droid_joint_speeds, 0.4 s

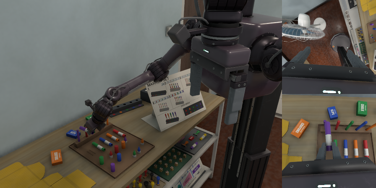R joints 24 33 -35 77 -26 -78 107, 565 -351 936, 27 -50 -82, -82 -57 7, 17. L joints -2 144 19 105 -84 55 119, 396 346 1416, 0 0 -100, 0 -100 0, 110. Torso joints 922. Base. Camera 670 700 1647, -30 -84 -44, -94 34 -1

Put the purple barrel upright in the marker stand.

[0.07, 0.02, 1.02, -0.21, -1.17, -0.10, -0.70, 1.00, 0.00, 0.00, 0.00, 0.00, 0.00, 0.00, 0.00, 0.00, 0.001, 0.000, 0.000, 0.000]
